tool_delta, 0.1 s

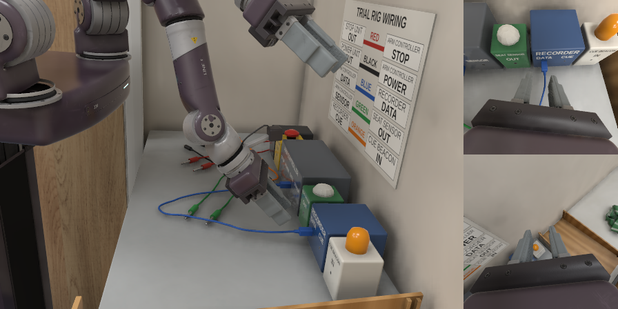R 135 95 571, 70 57 -43, -53 0 -85, 34. L 121 409 722, 69 72 -1, -12 10 -99, 34. Base. Camera 483, 2 38 92, 100 -6 0

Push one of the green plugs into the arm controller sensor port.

R500500500 L486487483486484524500
